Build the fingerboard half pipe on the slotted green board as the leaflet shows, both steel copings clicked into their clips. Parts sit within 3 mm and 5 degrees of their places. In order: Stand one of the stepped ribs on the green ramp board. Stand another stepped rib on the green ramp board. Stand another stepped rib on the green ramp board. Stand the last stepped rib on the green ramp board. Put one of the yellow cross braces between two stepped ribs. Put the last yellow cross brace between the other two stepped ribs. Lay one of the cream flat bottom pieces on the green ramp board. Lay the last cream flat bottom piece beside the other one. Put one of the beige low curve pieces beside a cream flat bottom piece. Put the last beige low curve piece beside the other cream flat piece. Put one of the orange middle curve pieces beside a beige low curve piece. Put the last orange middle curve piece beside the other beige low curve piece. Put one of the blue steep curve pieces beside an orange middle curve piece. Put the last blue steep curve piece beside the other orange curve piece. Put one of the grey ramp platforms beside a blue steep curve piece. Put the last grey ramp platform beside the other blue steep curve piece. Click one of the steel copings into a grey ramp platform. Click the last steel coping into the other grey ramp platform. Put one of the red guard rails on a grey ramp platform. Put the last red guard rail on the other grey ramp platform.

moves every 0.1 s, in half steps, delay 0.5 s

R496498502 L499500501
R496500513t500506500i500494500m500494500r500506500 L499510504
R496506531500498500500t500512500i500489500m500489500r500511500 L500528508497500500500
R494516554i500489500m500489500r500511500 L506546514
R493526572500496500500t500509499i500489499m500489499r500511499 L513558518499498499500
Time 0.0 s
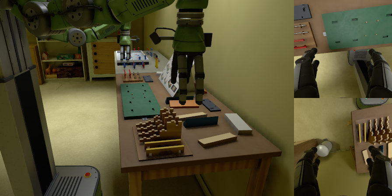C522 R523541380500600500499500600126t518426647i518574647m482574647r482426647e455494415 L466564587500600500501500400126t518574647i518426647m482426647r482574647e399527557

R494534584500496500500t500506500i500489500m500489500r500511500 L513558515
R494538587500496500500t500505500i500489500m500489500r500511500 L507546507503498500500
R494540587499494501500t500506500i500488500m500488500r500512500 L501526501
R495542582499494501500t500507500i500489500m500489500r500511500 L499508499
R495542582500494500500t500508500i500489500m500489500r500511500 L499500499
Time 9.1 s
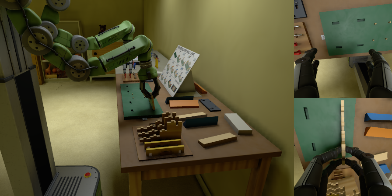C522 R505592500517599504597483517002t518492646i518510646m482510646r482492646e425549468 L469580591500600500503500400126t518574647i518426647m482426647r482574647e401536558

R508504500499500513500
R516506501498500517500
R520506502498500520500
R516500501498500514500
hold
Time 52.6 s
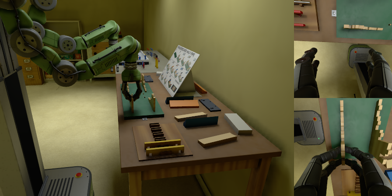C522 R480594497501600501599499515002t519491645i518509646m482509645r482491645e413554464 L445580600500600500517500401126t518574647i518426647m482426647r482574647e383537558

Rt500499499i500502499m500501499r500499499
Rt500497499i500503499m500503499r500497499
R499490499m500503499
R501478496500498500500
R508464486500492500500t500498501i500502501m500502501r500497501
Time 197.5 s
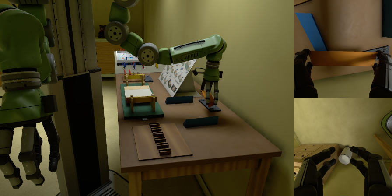C522 R448564331513594468498533594037t518473647i518526646m482526646r482473647e415538416 L575591493501600499517501599126t518586639i518413638m482413638r482586638e501540500

L497488453525572515500
L497488451530568517500
L495488446535568516500
L489488444536568511500
L486486441536568508500r500490505
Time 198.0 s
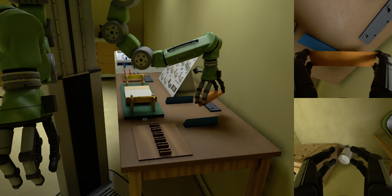C522 R449564331513594468498533594037t518473647i518526646m482526646r482473647e415538416 L575588483511599500577492563126t518586639i518413638m482413638r482586638e494544499

L483486438534568504500
L479488437530570500500
L478488439521570498500
L477488446514564497500
L480490460507550498500
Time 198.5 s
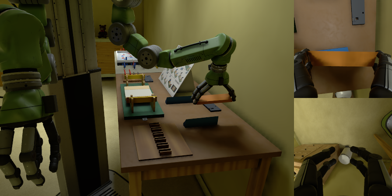C522 R449564331513594468498533594037t518473647i518526646m482526646r482473647e415538416 L574586471504597523600494507126t518586639i518413638m482413638r482586638e503541489

L486494474503534500500
L494498489500518500500
L497498497
Lm500511505
hold
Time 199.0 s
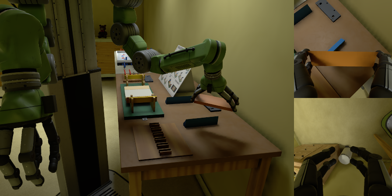C522 R448564331513594468498533594037t518473647i518526646m482526646r482473647e415538416 L569582454528589537580500441126t518586639i518413638m482413639r482587638e498545482

hold
hold
L500500503
L499500504
hold
L500498503
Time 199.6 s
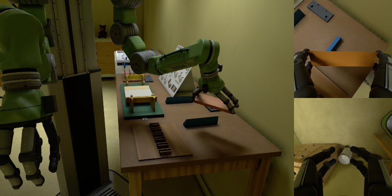C522 R449564331513594468498533594037t518473647i518526646m482526646r482473647e415538416 L568581451532589534573500432126t518586639i518413638m482413638r482587638e496546483

hold
hold
B499500503
B496499510
B492498520
B487497530
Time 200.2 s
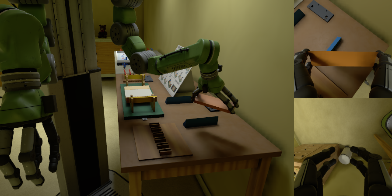C522 R449564331513594468498533594037t518473647i518526646m482526646r482473647e415538416 L568582451532589534573500432126t518586639i518413638m482413638r482587638e495546483

B483497539
B479496549
B476494557
B473493564
B471493570
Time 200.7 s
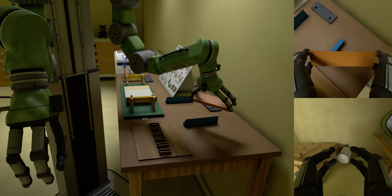C522 R453564332514594469494533594037t518473647i518526646m482526646r482473647e415538416 L567582458530589536576501435126t518586639i518413638m482413638r482587638e494546486

B470492575
B468491577
B467491580
Lt500491505m500510505 B467492580
B468492579
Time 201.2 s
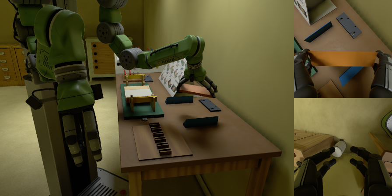C522 R471564347520594472474533591037t518473647i518526646m482526646r482473647e417538420 L557582493522589541588500452126t518586639i518413638m482413638r482587638e481546504

B469492576
B470492573
B472493567
B475494561
B478495554
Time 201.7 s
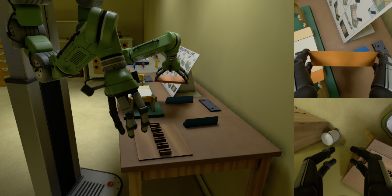C522 R490564370527594478451533581037t518473647i518526646m482526646r482473647e418538427 L534582534511589545597500477126t518586639i518413638m482413638r482587638e455546525

B481496545
B485497536
B489497526
B493498516
hold
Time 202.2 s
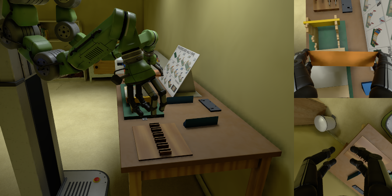C522 R502564399532594487430533564037t518473647i518526646m482526646r482473647e418538433 L498581569497589546600500505126t518586639i518413638m482413638r482587638e428546538

hold
hold
hold
Li500514507
hold
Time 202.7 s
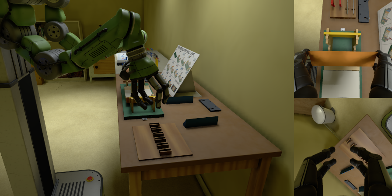C522 R505564410533594490424533556037t518473647i518526646m482526646r482473647e417538436 L483581578493589546599500516126t518586639i518413638m482413638r482587638e414546541

hold
hold
hold
L499516504497500497500
L496536507495500493500
